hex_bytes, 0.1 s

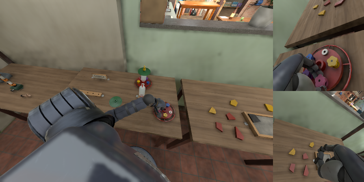R 534 264 113, 0 100 0, 66 0 75, 0, tips 33 78 94, 29 110 122, 5 40 64, -10 38 58, -22 37 54. L 178 660 326, 1 100 1, -92 1 -38, 21, tips 15 -28 124, 22 -64 125, 6 -64 124, -10 -42 56, -22 -42 51. Base. Head 41 52. Camera 1505, 0 79 62, 100 0 0

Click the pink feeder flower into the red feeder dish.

800800800800800800FFF8008008008008008008008008008008008008008008007FF7FE7CD800800800ED77E78F488080D78184080D79B833800800800800800800800800800800800
